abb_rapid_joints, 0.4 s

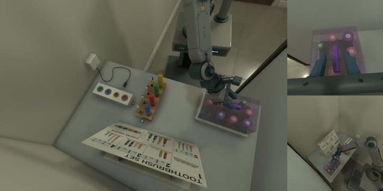R joints 23 32 34 105 -136 -43 -108, 579 184 155, 12 73 -68, 99 -16 0, 38. Torso joints 472. Camera 889 -54 775, -39 -20 -90, -24 96 -11
MoveAbsJ [23.4,32.2,34.0,105.3,-136.1,-43.3,-107.8], vmax, fine, tool0;
g_MoveTo 37.8;
Set_torso [472.4];

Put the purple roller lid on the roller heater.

MoveAbsJ [29.9,25.3,33.6,103.0,-138.2,-54.8,-105.0], vmax, fine, tool0;
